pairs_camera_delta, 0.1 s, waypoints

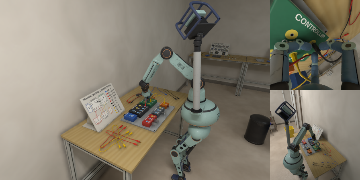R 128 86 1779, 17 55 82, 23 -83 51, 21, tips 0 -18 132, 16 10 133, -16 9 132. Base. Camera 1661, 0 -92 -39

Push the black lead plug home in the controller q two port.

position x=+0 y=+1 z=+1 rotation rx=-12.2 ry=-1.4 rz=+3.3 grip=+1 thumb thumb_x=+0 thumb_y=-3 thumb_z=+1 index index_x=+0 index_y=-1 index_z=-1 middle middle_x=+1 middle_y=-1 middle_z=-1 | base forward=+0 left=+0 turn_left=+0.0
